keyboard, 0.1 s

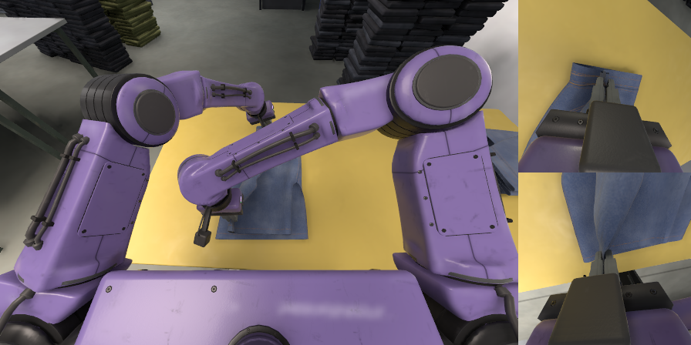R -76 473 154, 12 99 0, 99 -12 0, 6. L 37 494 551, 33 85 42, 93 -36 0, 7. Base. Head 0 58. Camera 1343, 0 85 53, 100 0 0

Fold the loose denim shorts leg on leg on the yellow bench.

R> a2 f9 l1 L> a1 f5 l1 x1
